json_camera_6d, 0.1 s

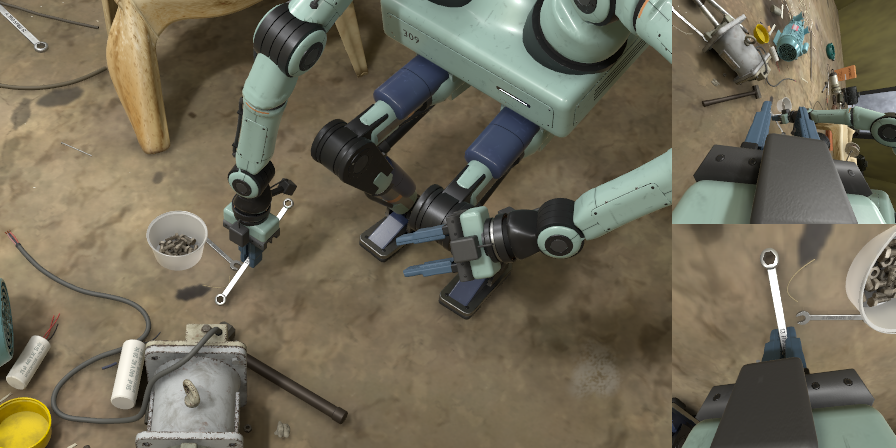R -159 61 2104, -6 65 75, -81 -47 35, 10. L 108 45 1624, -89 17 42, -23 -97 -10, 36. Camera 1671, 5 -66 -75
{"right": {"position": [-0.159, 0.061, 2.104], "rotation": [-0.582, 0.592, -0.557, -0.812, -0.470, 0.347], "gripper": 0.010}, "left": {"position": [0.108, 0.045, 1.624], "rotation": [-0.385, 0.188, -0.904, -0.235, -0.967, -0.102], "gripper": 0.036}}

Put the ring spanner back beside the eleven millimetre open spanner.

{"right": {"position": [-0.158, 0.065, 2.106], "rotation": [-0.588, 0.585, -0.559, -0.807, -0.471, 0.356], "gripper": 0.009}, "left": {"position": [0.108, 0.045, 1.624], "rotation": [-0.385, 0.188, -0.904, -0.235, -0.967, -0.102], "gripper": 0.036}}
